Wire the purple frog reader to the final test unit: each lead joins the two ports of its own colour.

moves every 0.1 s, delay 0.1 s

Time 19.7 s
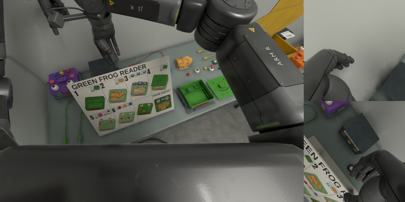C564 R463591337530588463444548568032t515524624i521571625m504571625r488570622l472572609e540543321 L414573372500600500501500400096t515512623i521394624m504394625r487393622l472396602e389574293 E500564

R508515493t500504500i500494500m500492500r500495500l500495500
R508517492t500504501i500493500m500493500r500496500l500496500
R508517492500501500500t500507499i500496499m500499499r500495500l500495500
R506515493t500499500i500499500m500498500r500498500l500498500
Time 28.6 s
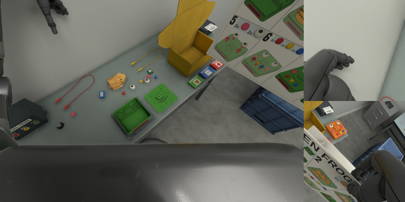C564 R600520319489597480548523585000t515541623i521554625m504552623r487550622l473551608e629514255 L413572372500600499501499400096t515512623i521394624m504394625r487393622l472396602e387573293 E500564

R496497498 B509489486
hold
hold
Rr500499499
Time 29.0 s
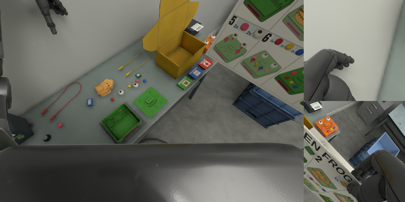C564 R600520318488597480548523585000t515541623i521554625m504552623r488550622l473551608e627514255 L412572371500600499501499400096t515512623i521394624m504394625r487393622l472396602e385573292 E499564

hold
hold
hold
hold
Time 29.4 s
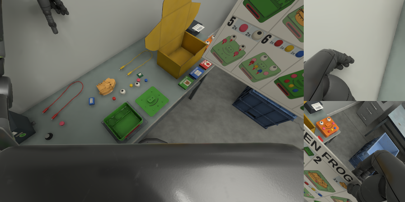C563 R601520319489597480548523585000t515541623i521554625m504552624r487551622l473551608e630514256 L413572372500600500501500400096t515512623i521394624m504394625r487393622l472396602e388573294 E500564

hold
hold
hold
hold
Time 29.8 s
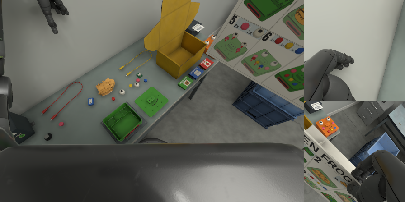C564 R601520319489597480548523585000t515541623i521554625m504552624r487550621l473551608e629514256 L413572372500600500501500400096t515512623i521394624m504394625r487393622l472396602e388573294 E500564

E510499
E531495
E561490
E594484
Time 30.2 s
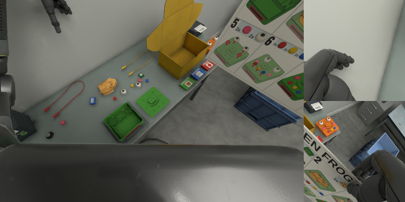C563 R602520317489597480550523584000t515541623i521554625m504552624r487550621l473551608e630514254 L416572374500600500499500400096t515512623i521394624m504394625r487393622l472396602e389573296 E501564

E623479
E644475
E656473
E659473
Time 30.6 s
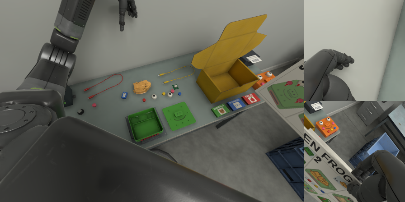C559 R628521261481597488582523552000t515541623i521554625m504552624r487550621l473551608e623516191 L487573396500600500454500411096t515512623i521394624m504394625r487393622l472396602e428574339 E528559

E651475
E634477
E607482
E573487
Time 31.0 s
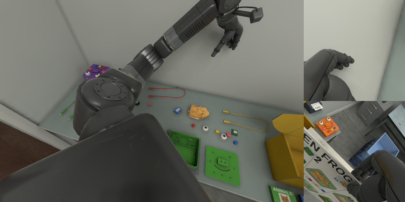C553 R621523186477597500597523498000t515541623i521554625m504552624r487550621l473551608e580517130 L577574376500600500413500451096t515512623i521394624m504394625r487393622l472396602e496576360 E561553

hold
hold
hold
hold
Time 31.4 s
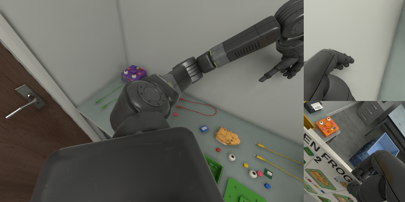C550 R600524149479597507592523468000t515541623i521554625m504552624r487550621l473551608e543518109 L618575344500600500402500481096t515512623i521394624m504394625r487393622l472396602e536577354 E579550

hold
hold
hold
B500500503
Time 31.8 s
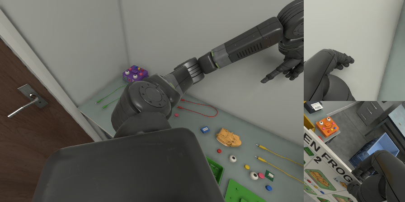C550 R600524149479597507592523468000t515541623i521554625m504552624r487550621l473551608e542518109 L618575343500600500402500481096t515512623i521394624m504394625r487393622l472396602e537577354 E579550

B501499514
B503498531
B505497549
Rt501527486r500499500 B506496561
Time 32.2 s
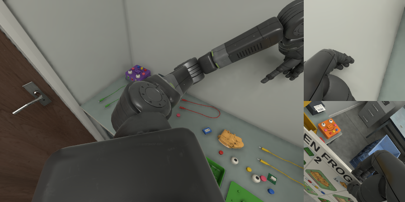C550 R600524149479597507592522468000t515541623i521554625m504552623r487550621l473551608e543518109 L619575343500600500402500481096t515512623i521394624m504394625r487393622l472396602e537577354 E579550

B506495567
B506495570
B506496567
B505497558
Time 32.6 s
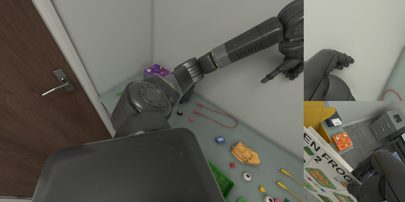C550 R600524149479597507592523468000t515541623i521554625m504552624r487551622l473551608e542518109 L618575343500600500402499481096t515512623i521394624m504394625r487393622l472396602e537577354 E579550

B504497545
B502498529
R498498500 B501499512
hold
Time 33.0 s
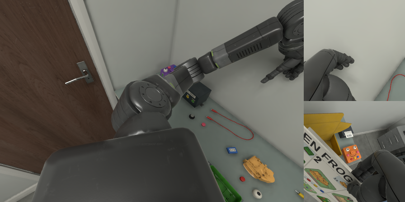C550 R600524149478597507592523468000t515541623i521554625m504552624r487551622l473551608e542518109 L618575343500600500402500481096t515512623i521394624m504394625r487393622l472396602e537577354 E579550

hold
hold
hold
hold
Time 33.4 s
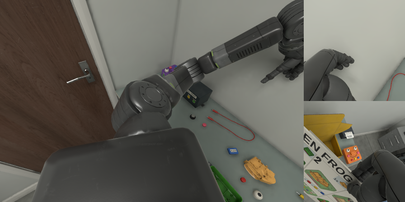C550 R600524149479597507592523468000t516541623i521554625m504552624r487551622l473551608e543518109 L619575343500600500402500481096t515512623i521394624m504394625r487393622l472396602e537577354 E579550

E491501
E467502
E432503
E399504
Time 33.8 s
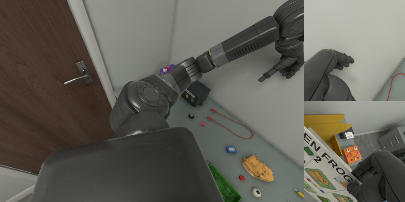C550 R603524152478597507593523471000t516541623i521554625m504552624r487551622l473551608e547518111 L614575347500600500403500478096t515512623i521394624m504394625r487393622l472396602e532577355 E577550

E375505
E367505
E375505
E400504
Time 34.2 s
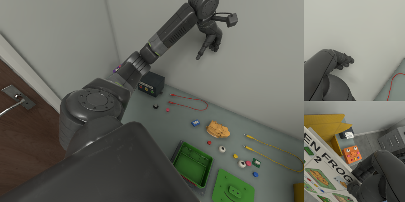C551 R628523207478597496596523515000t516541623i521554625m504552624r487551622l473551608e597518145 L551575386500600500423500436096t515512623i521394624m504394625r487393622l472396602e474577357 E551551

E436502
hold
hold
hold
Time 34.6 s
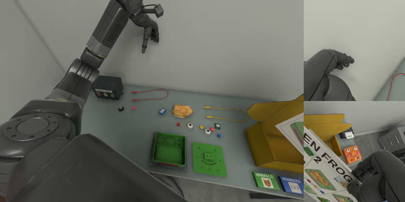C552 R629523252480597489585523547000t516541623i521554625m504552624r487551622l473551608e621517183 L497575395500600500449500414096t515512623i521394624m504394625r487393622l472396602e434576341 E531552

hold
hold
hold
hold
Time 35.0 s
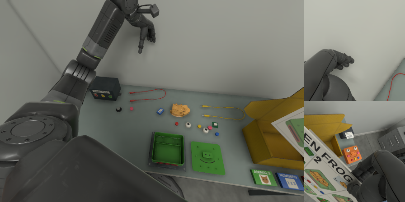C552 R629523254480597489585523548000t516541623i521554625m504552624r487551622l473551608e621517184 L494575395500600500450500413096t515512623i521394624m504394625r487393622l472396602e433576340 E530552

Li499500500m500505500r500501500
Li497500500m500529496r500518501l500505503
Li496500500m501553477r500547490l503533506
Li496500500m502551460r502561461l507560489
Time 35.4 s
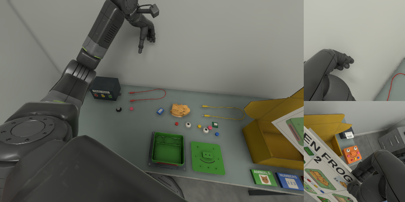C552 R629523254480597489585523548000t516541623i521554625m504552624r487551622l473551608e621517184 L494575395500600500450500413096t515512623i520394624m504405625r487399622l472397603e432576340 E530552

Li497500500m502529457r503542450l507555459
Lm501509473r502516460l502527455
Lm500501490l501504474
Lm500500497l500499490
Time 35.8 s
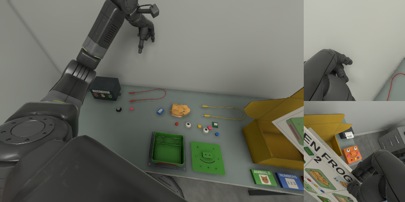C552 R629523254480597489585523548000t516541623i521554625m504552624r487551622l473551608e621517184 L494575395500600500450500413072t515512623i515395624m506456577r490460573l479463570e432576340 E530552

L498500499t500498501i500502501r500500497l501499496
Rt502526487r501498499 L494502497500498500500t500493501i500505501
L488505493500496500500t500488501i500507501
L478511488500492499500t500487501i500510500
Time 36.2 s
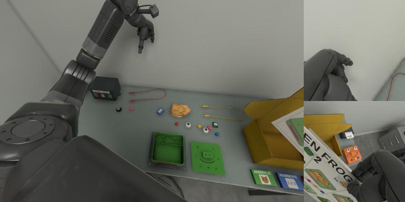C552 R629523254480597489585523548000t516541623i521554625m504552624r487551622l473551608e621517184 L494575394500600500451500413068t515510624i515399625m506456575r490460566l479461560e432577340 E530552

L468516482500488499500i500512494
L456523476500484499500i500512490
L448526472499481499500t500499497i501512483
L445529470499480499500t500495493i501510488
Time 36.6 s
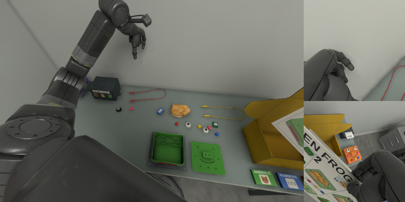C552 R629523254480597489585523548000t516541623i521554625m504552624r488551622l473551608e621517184 L483581388501600500464500407046t515497625i516415620m506456575r490460566l479461560e420581333 E530552

L447528471499480499500t500489485i501510494e442492458
L453526473499482500500t500489484i501510499e444480458
L459522476499485500500t501490489i501505500e455481461
L463521478499486500500t501491495i500504499e471499464
